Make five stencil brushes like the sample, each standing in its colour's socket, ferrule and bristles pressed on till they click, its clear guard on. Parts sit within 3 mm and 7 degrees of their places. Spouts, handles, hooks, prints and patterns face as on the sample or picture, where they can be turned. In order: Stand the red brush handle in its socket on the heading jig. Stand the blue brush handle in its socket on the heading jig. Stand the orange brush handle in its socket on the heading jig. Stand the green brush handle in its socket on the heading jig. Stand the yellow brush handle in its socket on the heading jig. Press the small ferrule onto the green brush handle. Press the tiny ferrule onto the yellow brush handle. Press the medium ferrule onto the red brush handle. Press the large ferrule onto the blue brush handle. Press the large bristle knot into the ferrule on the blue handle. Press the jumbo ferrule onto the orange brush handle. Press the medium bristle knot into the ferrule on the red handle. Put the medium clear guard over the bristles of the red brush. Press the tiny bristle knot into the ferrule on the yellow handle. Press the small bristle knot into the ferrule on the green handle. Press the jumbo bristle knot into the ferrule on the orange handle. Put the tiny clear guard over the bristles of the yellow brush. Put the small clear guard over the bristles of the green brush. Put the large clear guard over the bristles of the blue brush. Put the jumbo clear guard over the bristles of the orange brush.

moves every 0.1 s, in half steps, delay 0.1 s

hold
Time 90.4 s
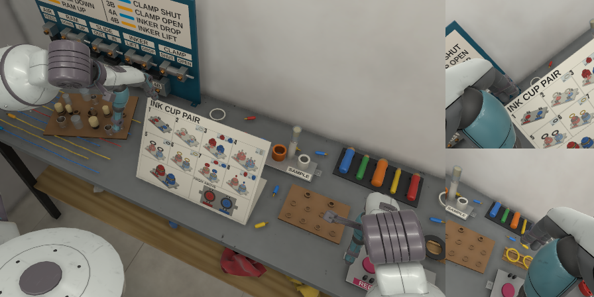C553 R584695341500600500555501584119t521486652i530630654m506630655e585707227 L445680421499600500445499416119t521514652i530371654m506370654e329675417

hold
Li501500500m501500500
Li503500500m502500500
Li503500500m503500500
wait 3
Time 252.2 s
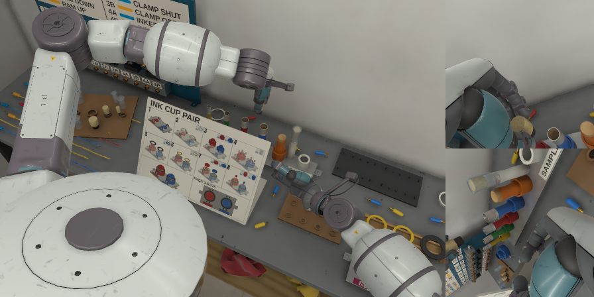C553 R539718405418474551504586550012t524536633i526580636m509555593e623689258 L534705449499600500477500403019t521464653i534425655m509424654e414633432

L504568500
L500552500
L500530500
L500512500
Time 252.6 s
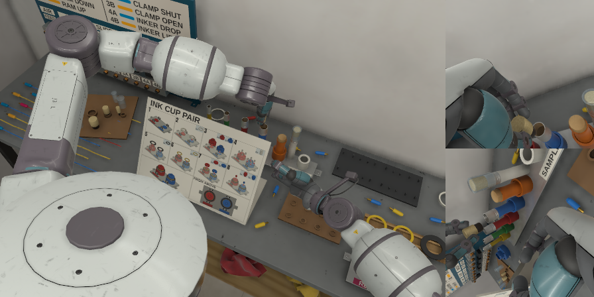C553 R539718405418474551504586550012t524536633i526580636m509555593e623689258 L534716449499600500477500403019t521464653i534425655m509424654e415639433

hold
hold
hold
L505506504t500490498i499505499
L511512505497500501500
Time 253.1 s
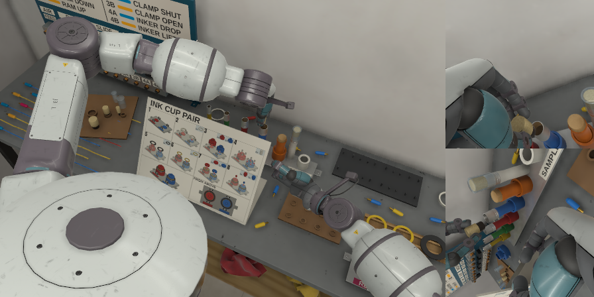C553 R539718405418474551504586550012t524536633i526580636m509555593e623689258 L535717449500600500477500403019t521464653i534425655m509424654e416639433

L515514506
L515512506497500501500
L507510505e513498499
L501510503
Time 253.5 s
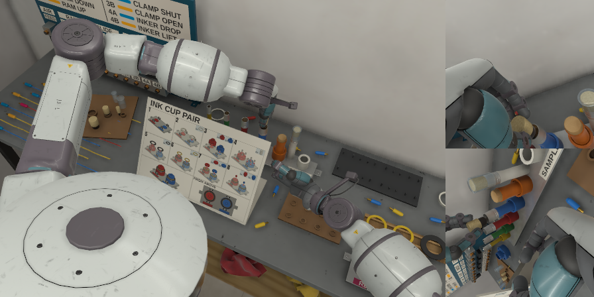C553 R539718405418474551504586550012t524536633i526580636m509555593e623689258 L537720451499600498477498403019t520464653i534425655m509424654e419641433

L500512500
L500518500
L500512500
hold
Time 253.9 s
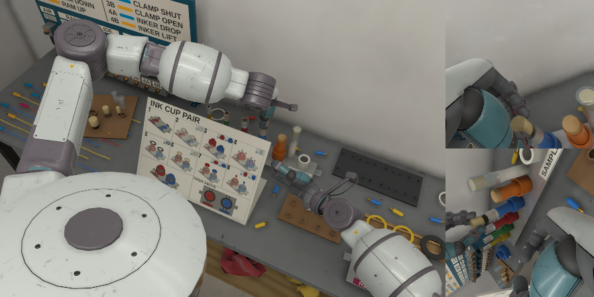C553 R539718405418474551504586550012t524536633i526580636m509555593e623689258 L537722451499600499477498403019t520464653i534425655m509424654e419642433

hold
hold
L500512500t502482495i498509497m499508497
L500524500t504471490i497515495m499513494
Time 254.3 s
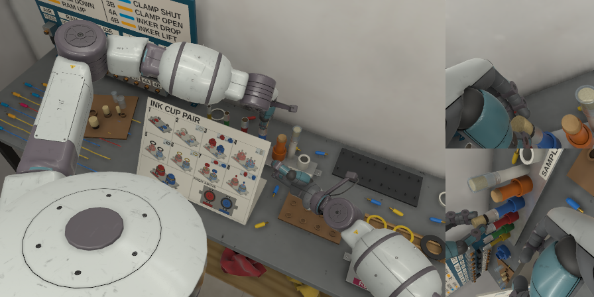C553 R539718405418474551504586550012t524536633i526580636m509555593e623689258 L537723450499600499477498403019t520463653i534425655m509424654e419642434

L500536500t504467488i497517494m499515493
L500540500t504467488i497518494m499516494
L498542499499500502500i497518493m499515494
L497538501e508510501
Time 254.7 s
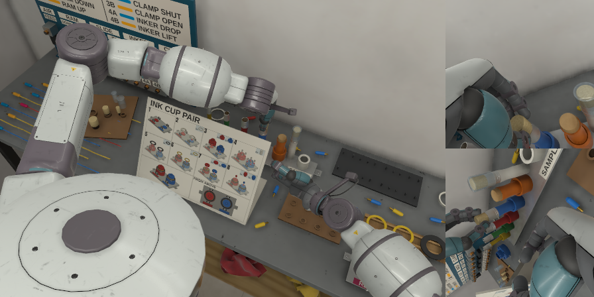C553 R538718404418474551504586550012t524536633i526580636m509555593e623689258 L537725450500600500477500403016t520462653i535426655m509424654e419644434

L499524502e504498500
L499508502
L499498502
L498492499
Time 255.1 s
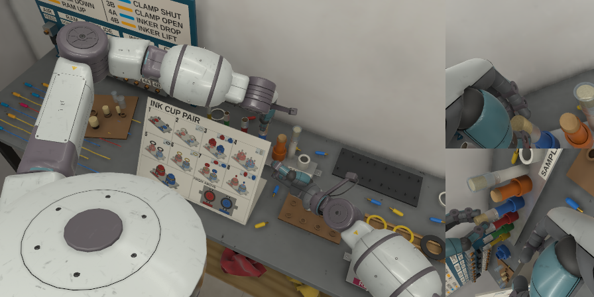C553 R539719405418474551504587550012t524536633i526580636m509555593e623689258 L537725451499600499477498403016t520462653i535427655m510424654e419643434

hold
L501492498
hold
hold
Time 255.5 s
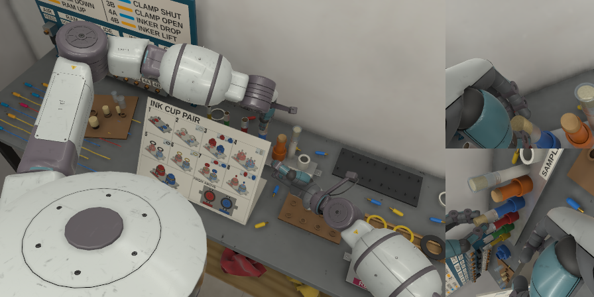C553 R539718405418474551504586550012t524536633i526580636m509555593e623689258 L537724450499600499477499403017t520462653i535427655m510424654e419642434

hold
L500506500
L500510500
hold
hold
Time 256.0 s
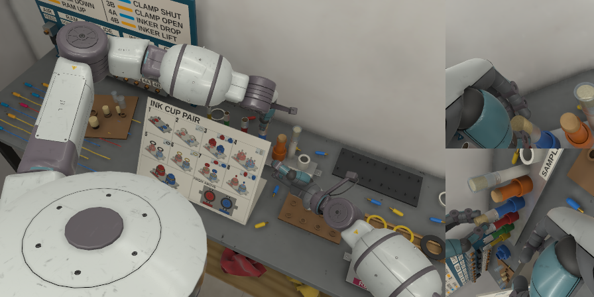C553 R539718405418474551504586550012t524536633i526580636m509555593e623689258 L537725451499600499477499403016t520462653i535427655m510424654e419643434

hold
Lt503483495i497509497m499508497
Lt500501500i500501500m500501500
Li500499500m500499500
hold
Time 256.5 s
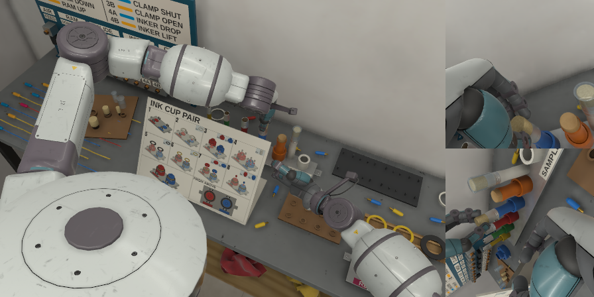C553 R539718405418474551504586550012t524536633i526580636m509555593e623689258 L537725450499600499477498403021t520465653i536425655m510422654e419643434

Lt500499500i500499500m500499500
Lt500500499i500499500m500499500
Lt500504500i500495500m500495500
Lt501508500i500488499m500490500
Lt501508500i499487499m500490500
Lt501504500i498493500m500494500
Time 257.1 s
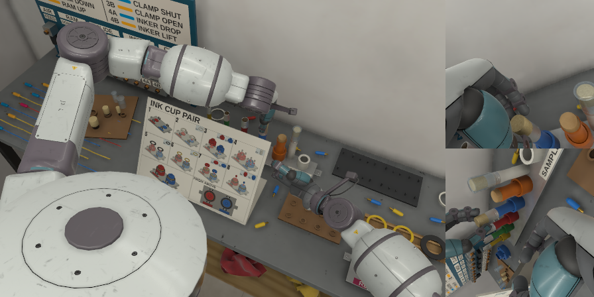C553 R539718405418474551504586550012t524536633i526580636m509555593e623689258 L537725450499600499477498403038t521472653i535414654m510414654e419643434

Lt501500500m499499500
hold
L500492500
L500476500
L500454500e495472496
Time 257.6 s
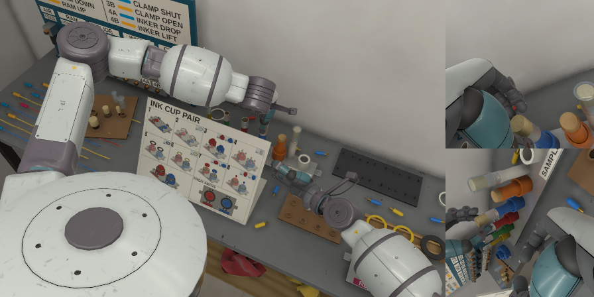C553 R539718405418474551504586550012t524536633i526580636m509555593e623689258 L537723451499600499477498403039t521472653i534412655m509412654e419642434

L498436499
L488426503
L473428513500496500500
L452448526500492500500e455476494
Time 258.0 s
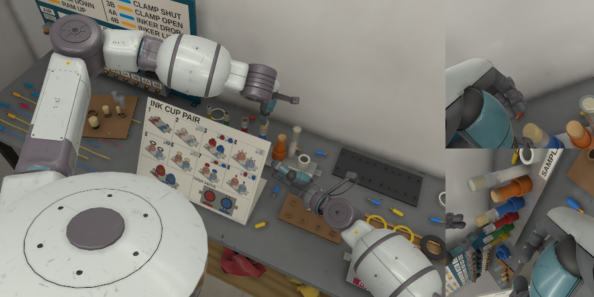C553 R539718404418474551504586550012t524536633i526580636m509555593e623689258 L536710451499600499477499403039t521472653i534412655m509412654e415636432

L434478533499492502500e442488493
L418498539499490502500e428502496
L408512544500488500500e421512493
L400516547500486500500e415514490
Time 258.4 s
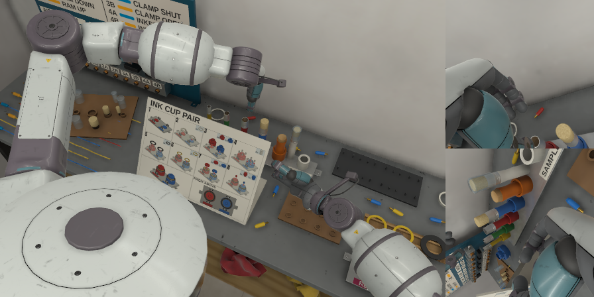C553 R539718405418474551504586550012t524536633i526580636m509555593e623689258 L522706458499600499484498401039t521472653i534412655m509412654e401635431

L396514547500484500500e412516487
L395516543500484500500e414518483
L394516540500486500500e415518480
L394514536500486500500e414520477
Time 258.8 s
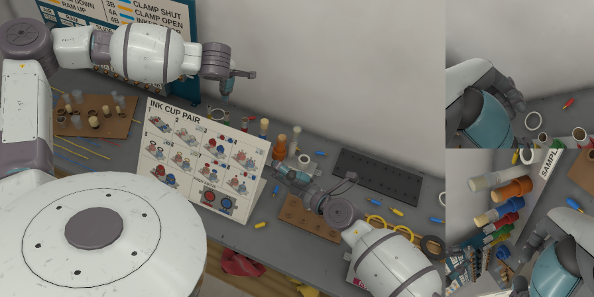C553 R539718405418474551504586550012t524536633i526580636m509555593e623688258 L500710467500600499495499400039t521472653i534412655m509412654e382639427

L391516532499486502500e416520473
L389518527501486503500e417520470
L389514523502486501500e417520465
L388516518500484500500e417524461
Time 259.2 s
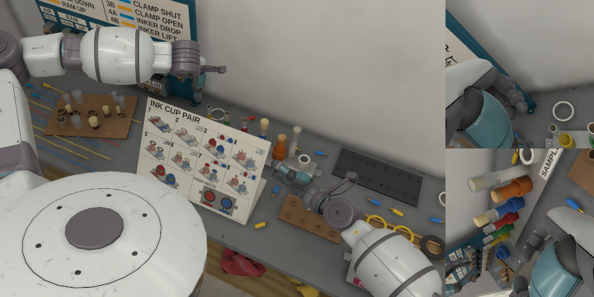C553 R539718405418474551504586550012t524536633i526580636m509555593e623688258 L477713473499600499505499400039t521472653i534412655m509412654e364643421

L388516518500484500500e419524460
L389518516499486502500e424526455
L387518515499486502500e424526453
L387516515500484500500
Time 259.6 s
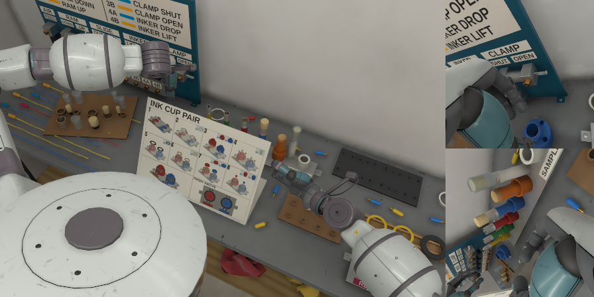C553 R539718405418474551504586550012t524536633i526580636m509555593e623689258 L454716477500600499515499401039t521472653i534412655m509412654e348649411

L387516515502484501500
L387516515502486501500
L387516515499486502500
L388516514499484502500
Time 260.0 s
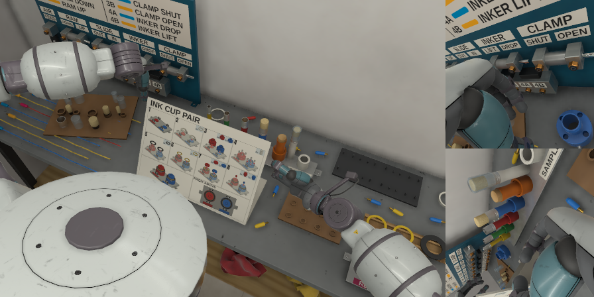C553 R539718405418474551504586550012t524536633i526580636m509555593e623689258 L427720480500600499527499404039t521472653i534412655m509412654e333656400

L387516511500484500500
L387516507502486501500
L386516504502486501500
L387516500500484500500
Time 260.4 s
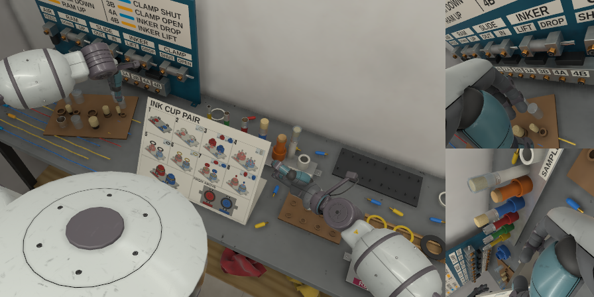C553 R539718405418474551504586550012t524536633i526580636m509555593e623689258 L404723482500600499537499407039t521472653i534412655m509412654e322661387

L387516496500484500500e457528432
L387516489500486500500e461532434
L389516486501486503500e461532432
L388516483501486503500e464528431
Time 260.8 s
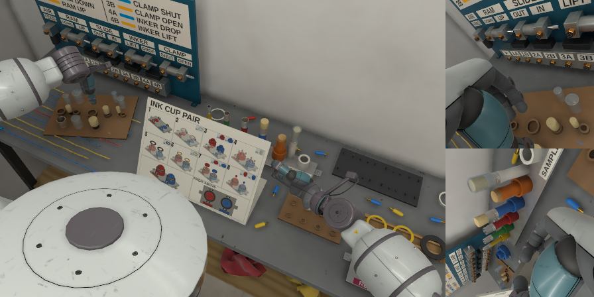C553 R539718405418474551504586550012t524536633i526580636m509555593e623689258 L380727480500600499547499412039t521472653i534412655m509412654e313667373

L390516482500486500500e470530433
L399522482500486500500
L411534484500488500500
L429550488499492502500
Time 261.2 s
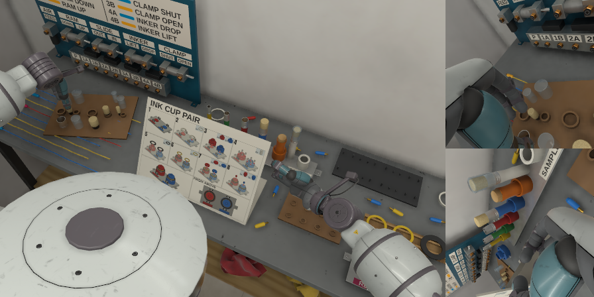C553 R539718405418474551504586550012t524536633i526580636m509555593e623689258 L362730477500600499554499416039t521472653i534412655m509412654e308672359

L455564494502494501500e491510475
L477566497e498508490
L492552499e502506501
L498530499
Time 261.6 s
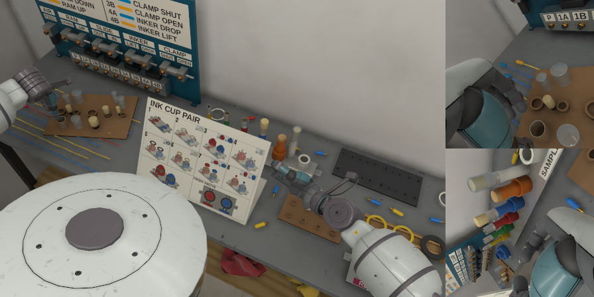C553 R539718405418474551504586550012t524536633i526580636m509555593e623689258 L353744476500600500558500418039t521472653i534412655m509412654e307674356

hold
hold
hold
L500500500
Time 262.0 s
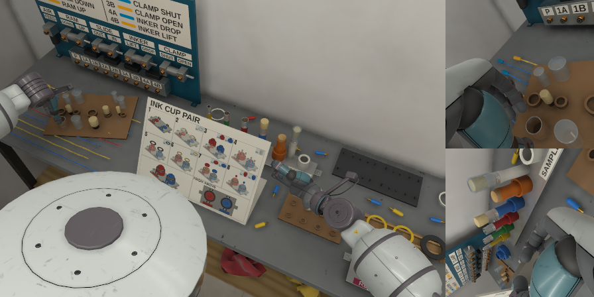C553 R539718405418474551504586550012t524536633i526580636m509555593e623689258 L353745475500600500557500418039t521472653i534412655m509412654e307674356

L502504505
L505508513
L506514518
L505520515
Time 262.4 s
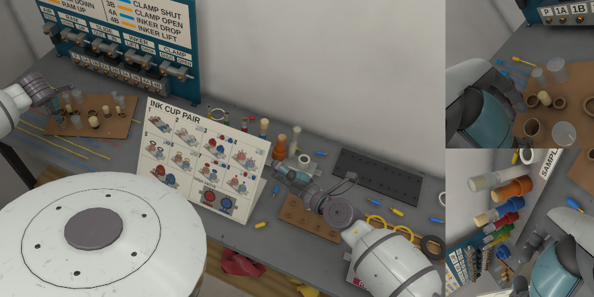C553 R539718405418474551504586550012t524536633i526580636m509555593e623689258 L354747478500600500557500418039t521472653i534412655m509412654e307673359

L503528508
L501532503
L500532500500500500500
L500528500
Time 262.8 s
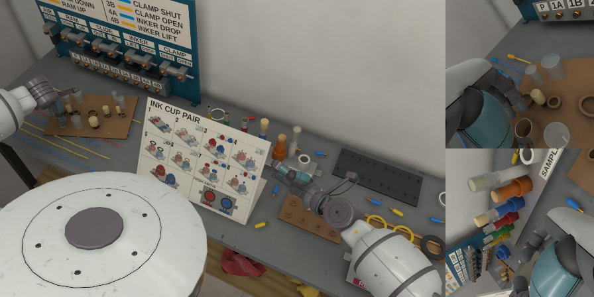C553 R539718405418474551504586550012t524536633i526580636m509555593e623689258 L354753479500600500557500418039t521472653i534412655m509412654e308671362

L500520500
hold
hold
hold
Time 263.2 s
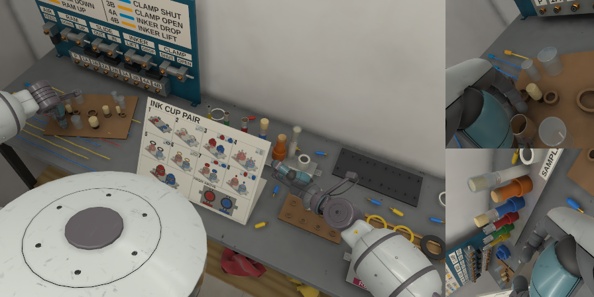C553 R539718405418474551504586550012t524536633i526580636m509555593e623689258 L354756479500600500557500418039t521472653i534412655m509412654e309671362

hold
Lt500499500i500502500m500501500
Lt500495500i500505500m500505500
Li500505500
Li500505500m500505500
Lt500497500i500505500m500505500
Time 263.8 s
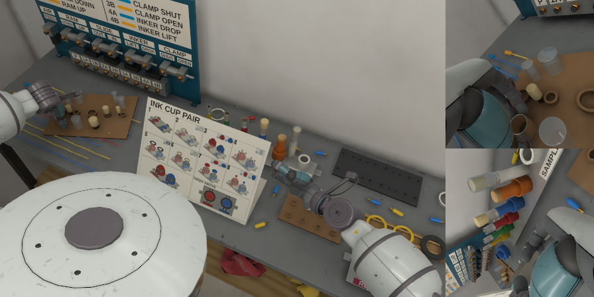C553 R539718405418474551504586550012t524536633i526580636m509555593e623689258 L354756479500600500557500418030t522468653i534417655m509417654e309671362

Lt500497500i500505500m500505500
Lt500496500i500505500m500505500
Lt500499500i500501500m501500500
Lt500496499i500502499m500501499
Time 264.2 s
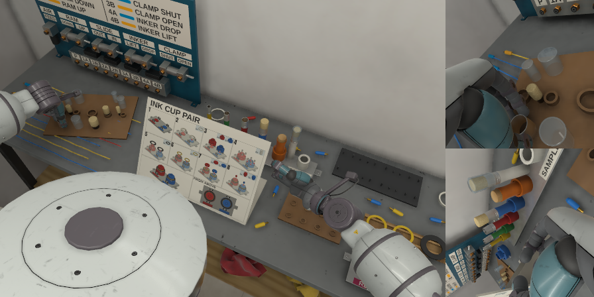C553 R539718405418474551504586550012t524536633i526580636m509555593e623689258 L354756479500600500557500418025t521467653i534421655m509422655e309671362

Lt501492498i499503498m500502498
L500498500t501491498i499504499m500504499
L500486500i499504499m500504499
L500468500t501491498i499505499e499510493
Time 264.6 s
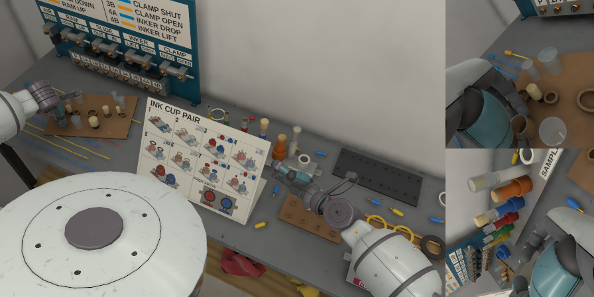C553 R539718405418474551504586550012t524536633i526580636m509555593e623689258 L354755479500600500557500418024t522466653i534421655m509421654e308671362

L500442500m500505498
L503422499
L511414500
L527416503500502500500e503500508
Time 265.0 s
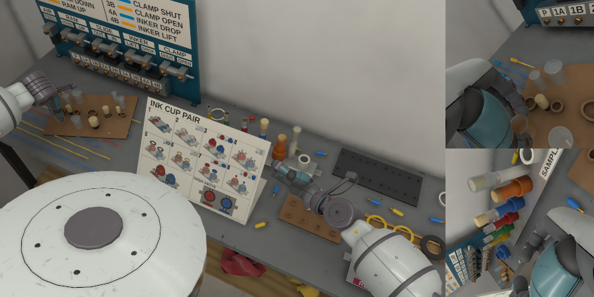C553 R539718405418474551504586550012t524536633i526580636m509555593e623689258 L354742479500600500557500418024t522466653i533421655m509422654e308672359

L552432506497506501500e511498526
L574452509497508501500
L593470511500510500500
L604484511500512500500
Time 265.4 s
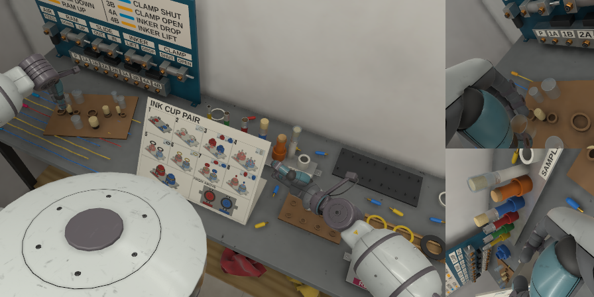C553 R539718405418474551504586550012t524536633i526580636m509555593e623689258 L366729480500600500554500416024t522466653i533421655m509422654e311670367

L608486511500512500500
L614486509500512500500
L612486506500512500500
L613486504498512499500
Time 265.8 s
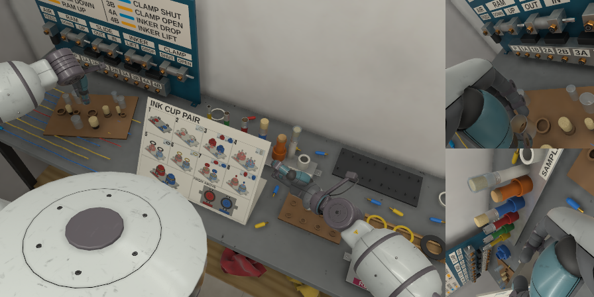C553 R539718405418474551504586550012t524536633i526580636m509555593e623689258 L391726482499600500545500411024t522466653i533421655m509422654e318664381

L613486500498514499500
L614486496500514500500
L612486491501512498500
L613484489501512498500e552468561
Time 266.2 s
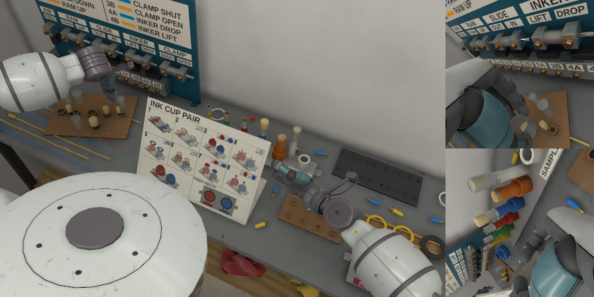C553 R539718405418474551504586550012t524536633i526580636m509555593e623689258 L415723481500600500537500407024t522466653i533421655m509422654e328659394

L611486484500512500500e557464561
L612484482500514500500e561468556
L611490479498514499500e563470557
L612484482499512497500
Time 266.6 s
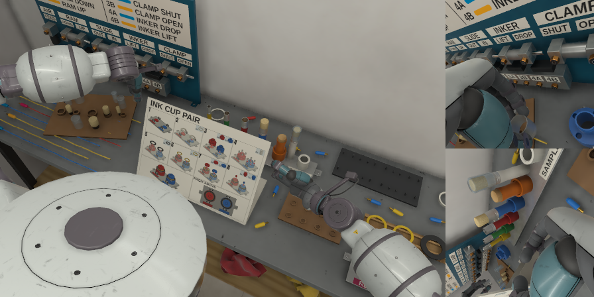C553 R539719405418474551504587550012t524536633i526580636m509555593e623689258 L435721478499600500529500404024t522466653i533421655m509422654e341652406

L611484479500512500500
L610486477500512500500
L611486479500514500500e578474548
L611486479501514498500e581472545
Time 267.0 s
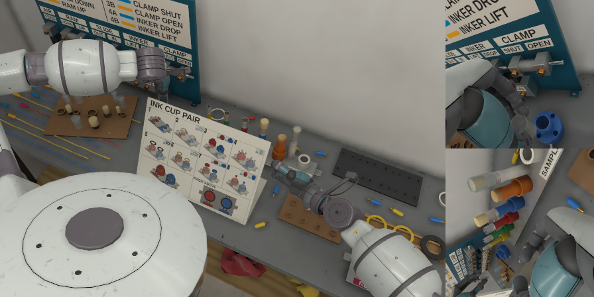C553 R539718405418474551504586550012t524536633i526580636m509555593e623689258 L458718474499600500521500402024t522466653i533421655m509422654e356646417

L611486479501514498500e584472542
L610486477498512499500e588478539
L610486475498512499500e588478537
L610486475500512500500e591480532
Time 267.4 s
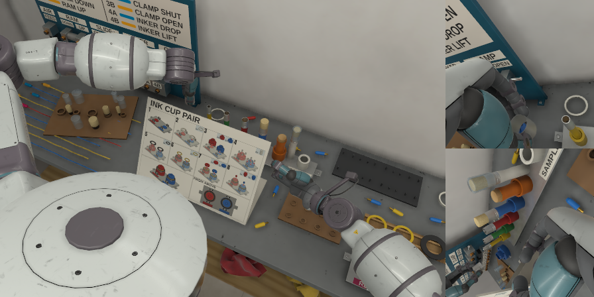C553 R539718405418474551504586550012t524536633i526580636m509555593e623689258 L481715470499600499512499401024t522466653i533421655m509422654e375641425

L610484470501514498500e591480527
L607486467501512498500e589482525
L605484462501512498500e589484520
L604486459500512500500e591484516
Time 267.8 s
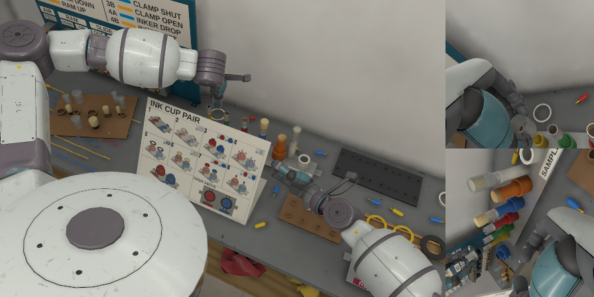C553 R539718405418474551504586550012t524536633i526580636m509555593e623689258 L504712463499600500503500400024t522466653i533421655m509422654e394637430

L603488456500514500500e590486512
L604486455501514498500e589486509
L601486451501512498500e587492504
L598486448500512500500e591490501
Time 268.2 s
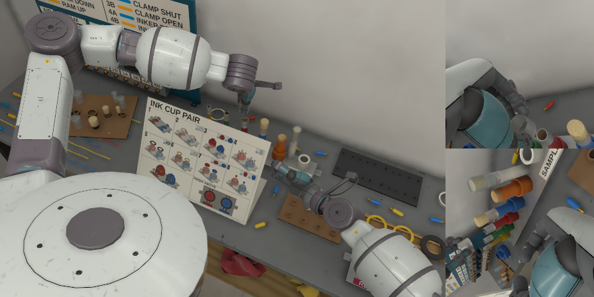C553 R539718405418474551504586550012t524536633i526580636m509555593e623689258 L526709454499600500493500400024t522466653i533421655m509422654e413634432

L590490451500512500500e583490498
L583496457501510498500e573494496
L569514466501508498500e564504497
L553536472498506499500
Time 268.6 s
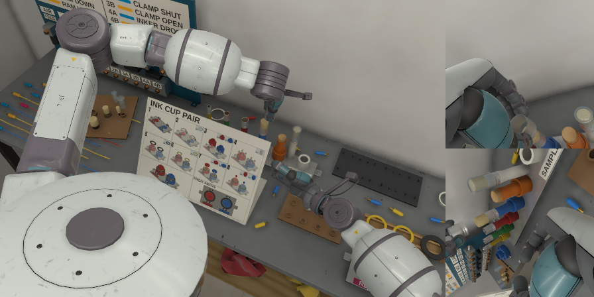C553 R539718405418474551504586550012t524536633i526580636m509555593e623689258 L546708444499600501485500401024t522466653i533421655m509422654e429633431

L530560485498504499500
L513566495
L500558500e509528504
L498542499
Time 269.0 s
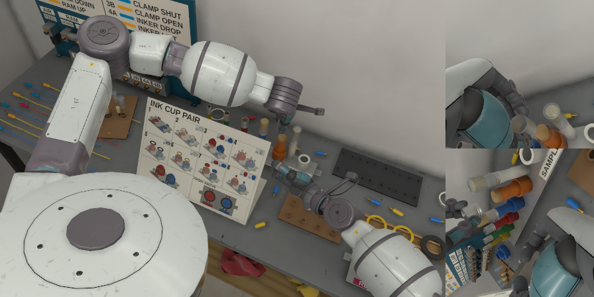C553 R539718405418474551504586550012t524536633i526580636m509555593e623689258 L550719442499600500483499401024t522466653i533421655m509422654e434640432

L501520498
hold
hold
hold
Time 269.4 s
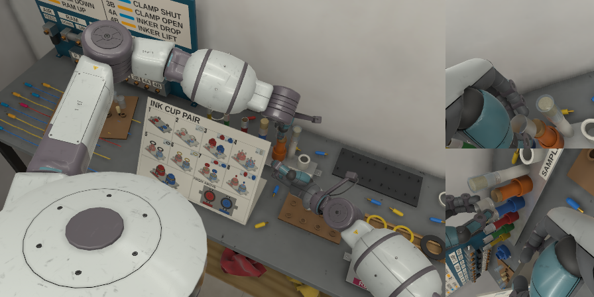C553 R539718405418474551504586550012t524536633i526580636m509555593e623689258 L550723442500600500483500401024t522466653i533421655m509422654e435641432

L505506504502500501500
L510512506
L513516505502500501500
L512514507503500499500
